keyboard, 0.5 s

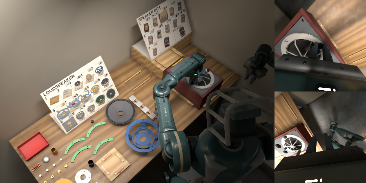R 605 1118 891, 1 100 -1, 52 -1 -85, 26. L 334 1266 987, 1 100 0, -99 1 14, 17. Base. Camera 1430, 0 81 59, 100 0 0

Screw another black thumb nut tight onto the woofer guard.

L> e60 x6
